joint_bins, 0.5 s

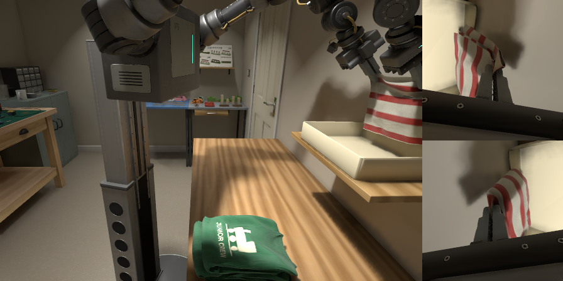R joints 114 15 -117 73 -42 2 46, 761 -91 520, 61 29 -74, -71 -23 -67, 3. L joints 121 -3 -125 77 -61 -4 96, 713 63 521, 66 12 -74, 71 23 67, 4. Torso joints 939. Base. Camera 413 -749 566, -22 91 -34, 97 25 2

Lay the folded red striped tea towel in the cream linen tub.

118 128 126 128 135 120 126 0 114 130 133 127 125 113 126 14 128 128 128 128
